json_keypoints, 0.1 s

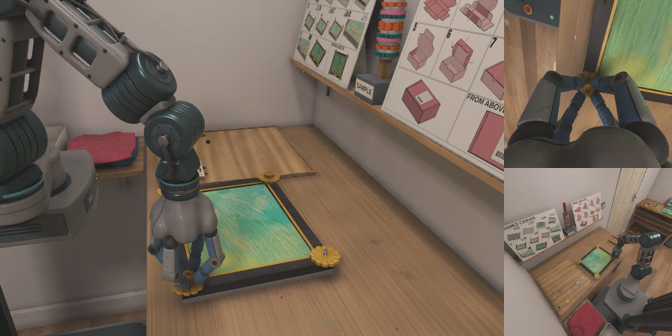R 363 -296 58, 1 0 -100, 86 -50 0, 20, tips 0 -20 156, 19 0 157, 0 19 157, -19 0 157. Base. Camera 341 -844 520, 21 87 -44, 97 -23 1
{"arm": {"points": [362.7, -296.3, 178.1, 346.0, -286.2, 58.0, 380.6, -306.4, 58.2], "thumb": [0.0, -20.4, 156.0], "index": [19.5, 0.0, 156.8], "middle": [0.0, 18.7, 156.9], "ring": [-19.4, 0.0, 156.8]}, "base": [0.0, 0.0, 0.000]}

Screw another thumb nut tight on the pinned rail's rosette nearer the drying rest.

{"arm": {"points": [361.7, -295.3, 179.0, 355.8, -284.7, 58.9, 368.3, -306.6, 59.0], "thumb": [0.0, -6.4, 149.1], "index": [-2.8, 0.0, 144.3], "middle": [0.0, -2.7, 144.5], "ring": [3.6, 0.0, 143.5]}}
